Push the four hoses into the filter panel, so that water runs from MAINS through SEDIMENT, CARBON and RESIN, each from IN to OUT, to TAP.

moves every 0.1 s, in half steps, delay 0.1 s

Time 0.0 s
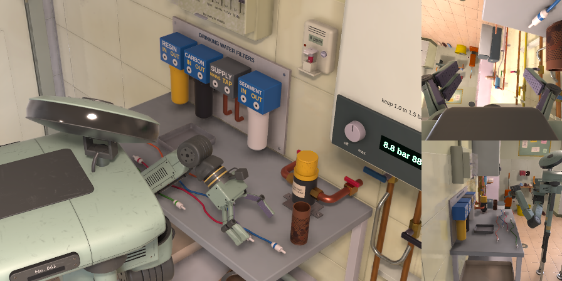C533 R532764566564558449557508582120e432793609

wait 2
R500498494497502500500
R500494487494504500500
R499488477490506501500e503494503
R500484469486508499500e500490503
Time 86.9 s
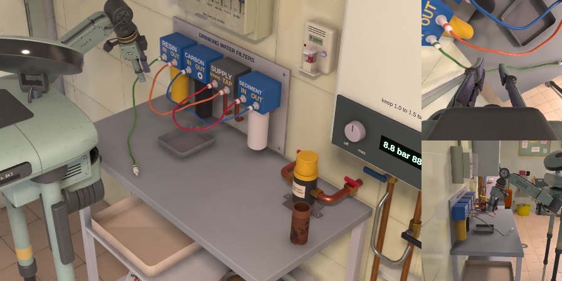C533 R448742729521594526497528404030e369730673

R492526441501538504500e461512475
R495528441501540504500e464504473
R493528443500540503500e468518480
R492530444500538503500
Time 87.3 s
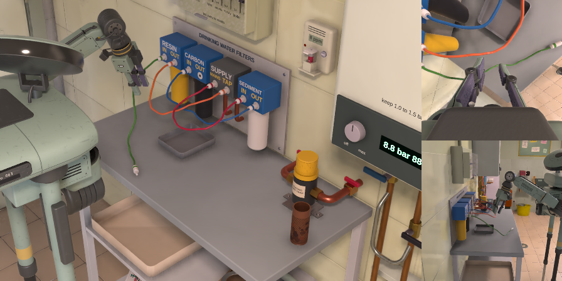C533 R447747716525594522469529410030e361734668

R492532444500538503500e476526487
R493532443500540506500e472508476
R492536444497540505500e478508480
R492538447497538505500
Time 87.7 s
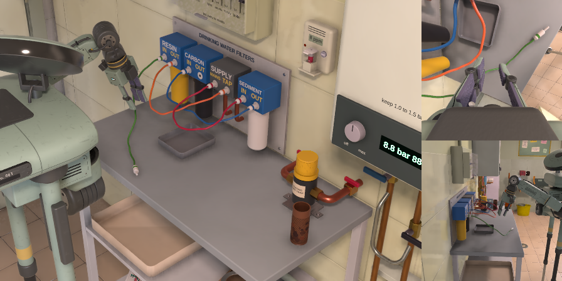C533 R445754704527595515444529422030e355739665

R493540448494538505500
R493540451494538505500e488518492
R493542451492538506500e483502483
R491544452490538506500e491510492
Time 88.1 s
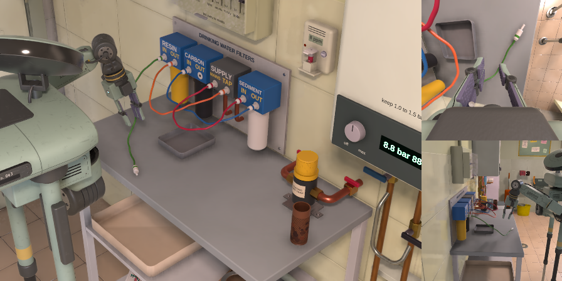C533 R443762693527596505424524440030e351744663

R492548454487536506500e498526504
R494550458487536506500e496520501
R497548463484534503500e496508498
R500546472484532500500e502518506
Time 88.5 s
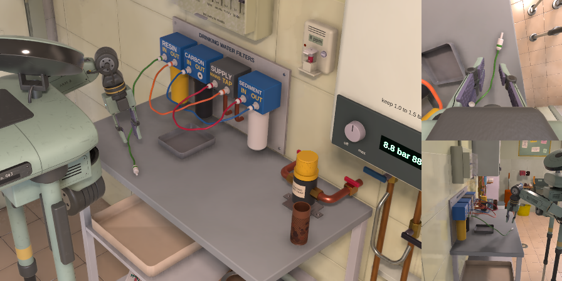C533 R442773682521597489408516464030e349747662

R503540482486526496500e502530509
R504528489489518496500
R503514495495510497500
hold
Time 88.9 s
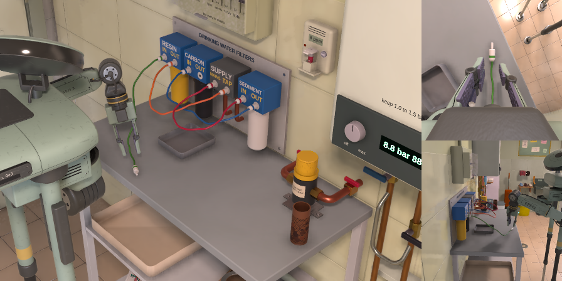C533 R442780679520595477404515478030e350752663

R500500500500500500500
hold
hold
hold
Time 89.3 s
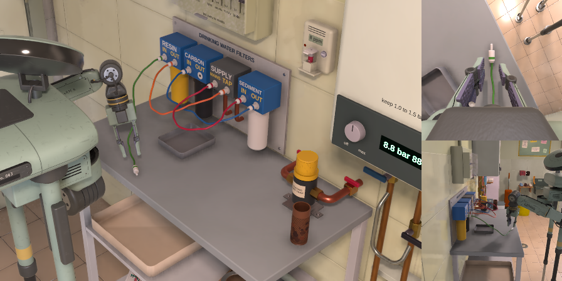C533 R442781679520595476403515479030e350753663

R505516496
R506534492
R509544489500498500500
R508542488e499518498
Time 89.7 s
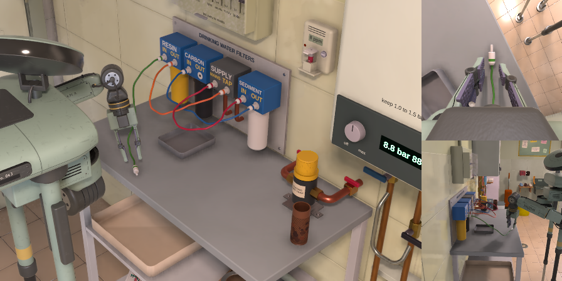C533 R443785678520595476403515479030e350755664

R507536489e499516498
R505526493e499510498
R503514497
hold
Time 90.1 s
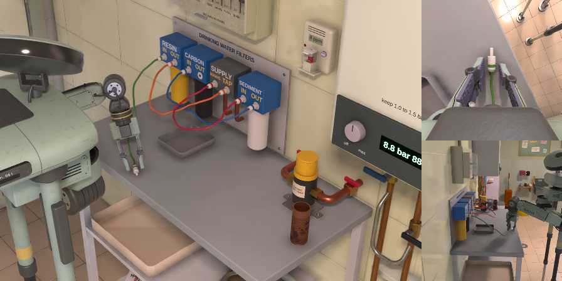C533 R444791676520595476404515478030e350758663

R502508499499500498470
hold
hold
hold
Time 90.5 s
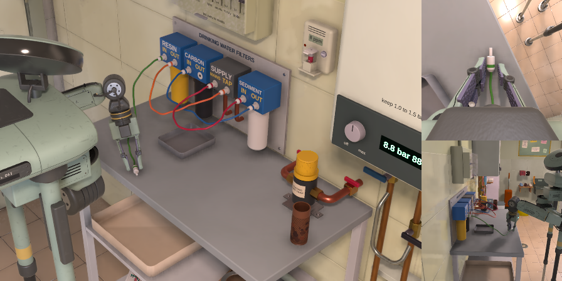C533 R444792676520595476404515478020e349758663

hold
hold
hold
hold
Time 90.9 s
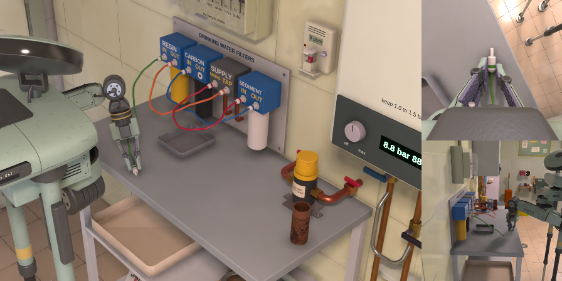C533 R444792676520595476404515478015e349758663

hold
R503504500500500500500
hold
hold
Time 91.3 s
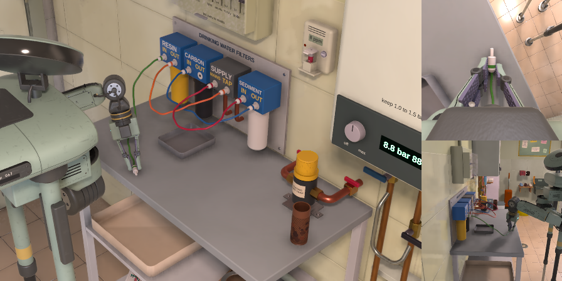C533 R444792676520595476404515478014e349758663

R503478503502498499500
R502454506503496497500
R504440507506492495500e498468494
R506438508508484494500e492462488
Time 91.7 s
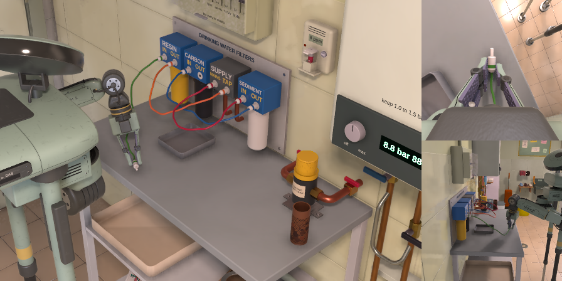C533 R445786676522595478404516476014e350756663

R515442511509474495500e497458490
R523442517509466498500e505450496
R525448521507464499500e512444498
R527450519506462500500
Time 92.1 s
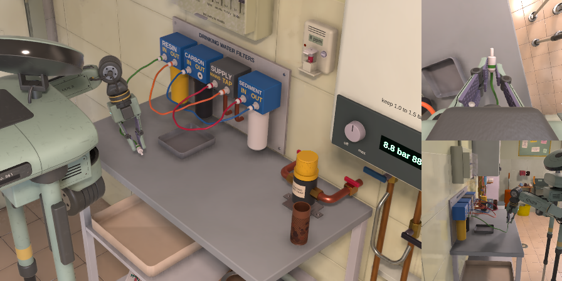C533 R448774679527596489411521459014e350747662

R525454518504460499500
R527456519504462499500
R525456521504462499500e518444493
R527456519503462497500e518442490
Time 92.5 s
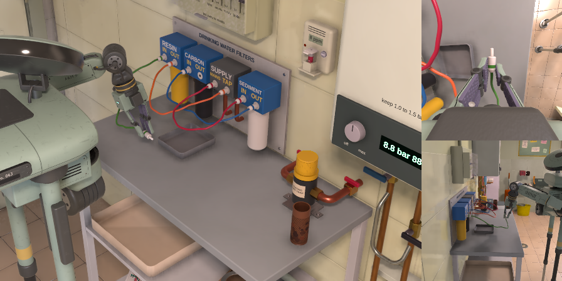C533 R454764683529596500425522437014e353736661

R527458519503460497500e521454498
R528460521503462497500e526476515
R527462522502462496500e528488521
R525464523502462496500e528494524
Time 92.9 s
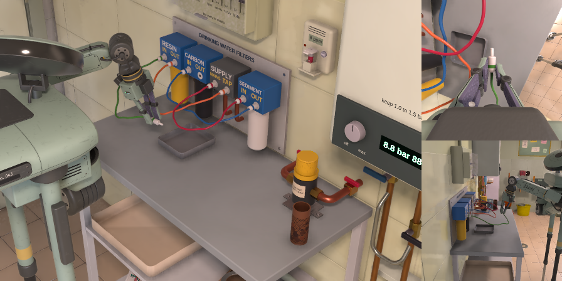C533 R459755687529595510446525419014e357727662

R523466525500462494500e529494522
R525468526500462494500e533498527
R526470528499462496500e531486518
R526472531498460494500e535486520
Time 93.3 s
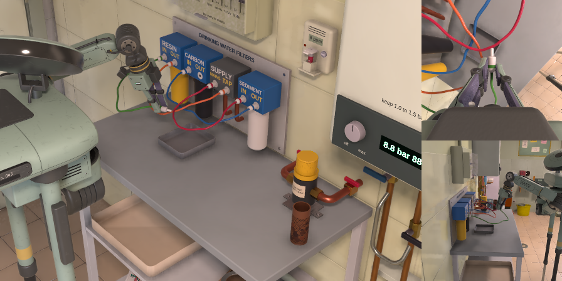C533 R464748692529594518471526408014e364725667

R523474533498460494500e535494523
R523478536498462494500e536504527
R522482539495464494500e539504527
R522486539493464495500e537494519
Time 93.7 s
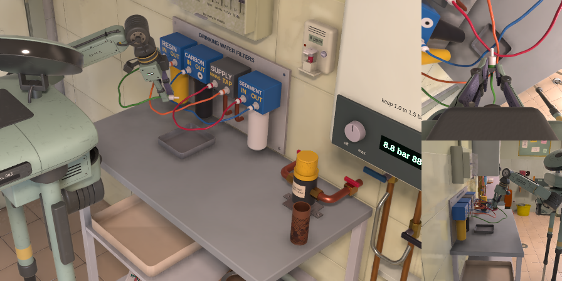C533 R469743700527594523499524403014e371724671

R521488543493462495500
R519492544493462495500e534494516
R519494547492462494500e539508525
R520502551489464496500
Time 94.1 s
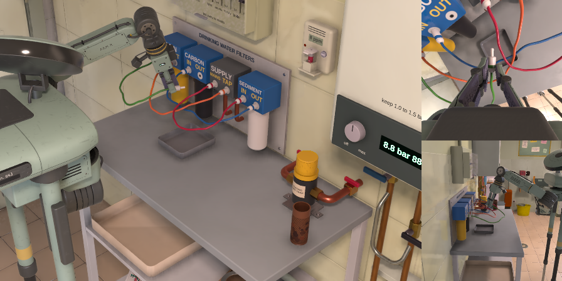C533 R474741709524594524527518405014e379722675

R518506553489464496500
R518508553489464496500
R523510549490464495500
R529512544493466495500
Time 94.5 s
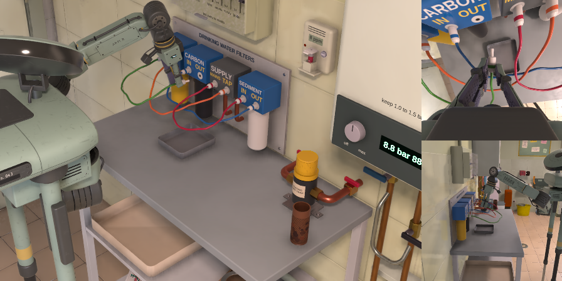C533 R479742721520596521553507416014e390723680

R527512532498472494500
R521510522498480494500e517498504
R512506511499488496500e507496499
hold
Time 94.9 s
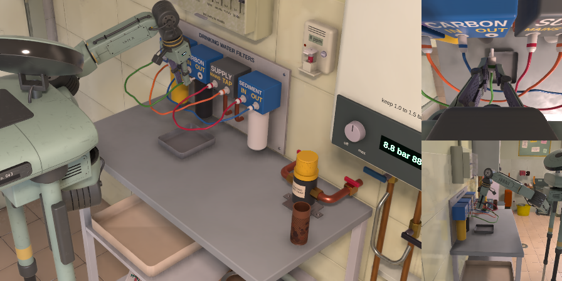C533 R483744726520596522566503425014e394723681

hold
hold
R511498509
R520496517
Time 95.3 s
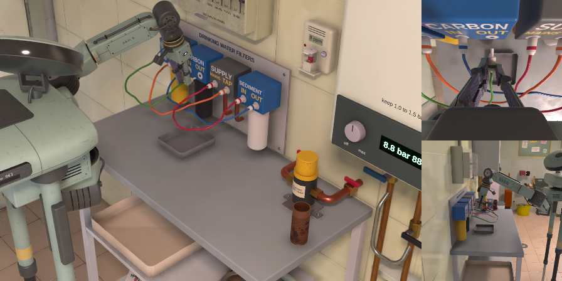C533 R483744726520595522567503425014e394722681

R524498519
R519498516501498502500
R519500516502498499500
R521500519505500496500
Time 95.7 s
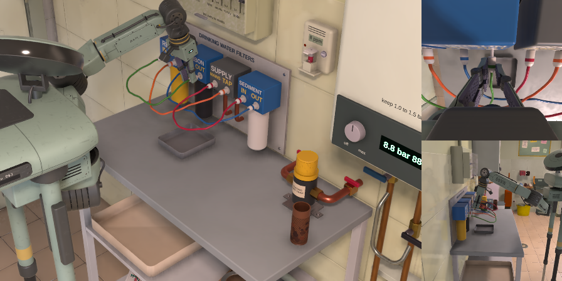C533 R488744730519596522567504426014e400722682

R528502524506500495500
R529502525506500495500
R528502524506500492500
Re500498500
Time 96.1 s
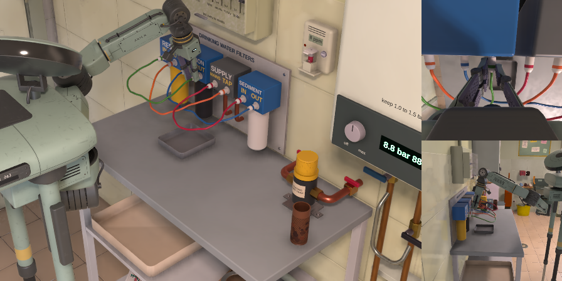C533 R490744732519596522567504426014e404723683

hold
hold
hold
R509500508505500496500
R500500500502500499500
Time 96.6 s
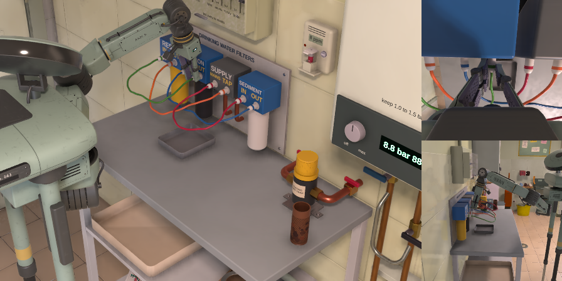C533 R490744732519596522567504426014e404722683

R499500498500502500500
R499500498
hold
hold
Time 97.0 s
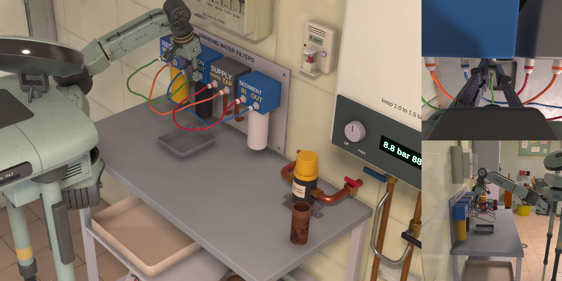C533 R490744732519596522567504426014e404722683

R499500498500500500510
R499500498500500500506
hold
hold
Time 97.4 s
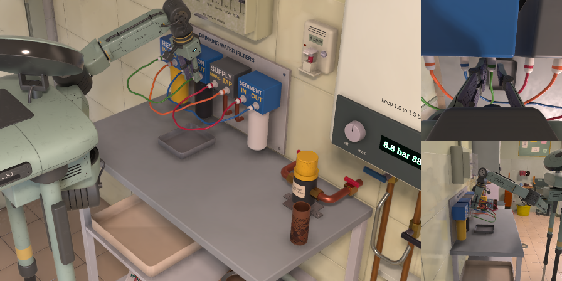C533 R490744731519596522567504426021e404722683

hold
hold
R492480494500500500509
R483458483
R470442471503500497500
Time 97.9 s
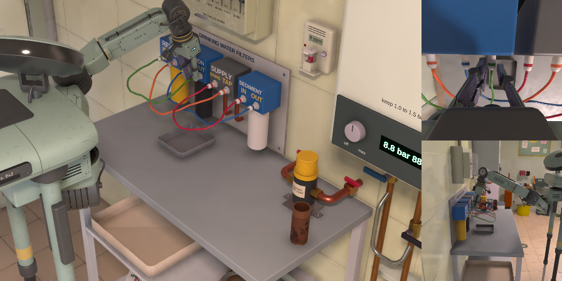C533 R489741731519596522567504426023e403721682

R458440462502500496540e457472477
R450444456503500495540e445478476
R447448453505500496500e449502486
R454460461505500496500e457514492
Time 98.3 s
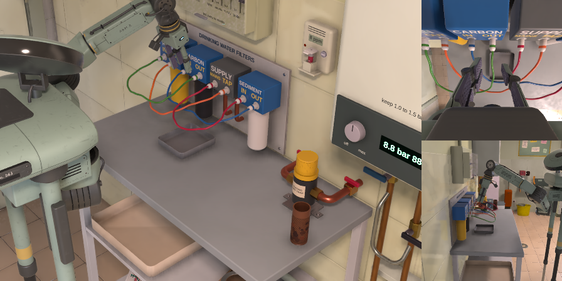C533 R480729722522594525567504426044e396716678

R465472474502500496500e469506492
R483486486
R495496494500500500500
hold
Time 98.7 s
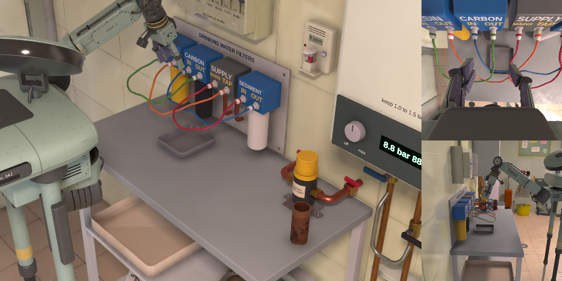C533 R474724717524593526567503426070e389718676

hold
hold
hold
R500500500
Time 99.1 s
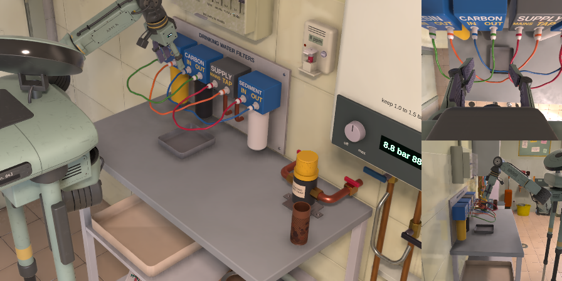C533 R474724718524593526567504426070e389718676

hold
hold
hold
hold
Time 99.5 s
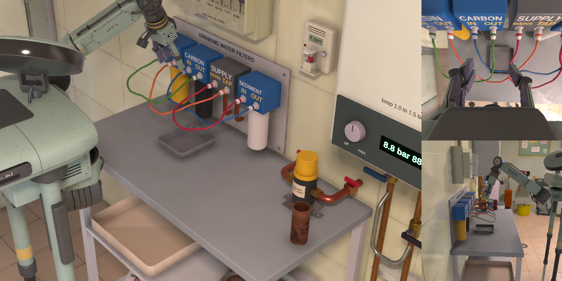C533 R474724718524593526567504426070e389718676

done
